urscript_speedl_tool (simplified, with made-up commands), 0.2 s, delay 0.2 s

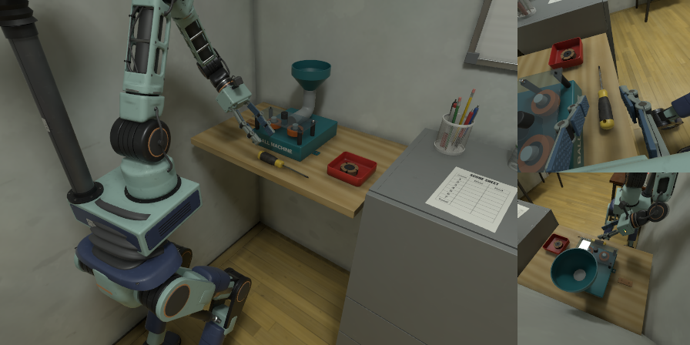R -2 514 968, 59 66 -46, -61 0 -79, 61. Base. Camera 1425, -1 57 82, 100 2 0

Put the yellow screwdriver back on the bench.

speedl(in_tool([0.100, 0.030, -0.078, -0.01, -0.11, -0.01]), a=5)
rq_move(125)
set_base([0.000, 0.000, 0.00])
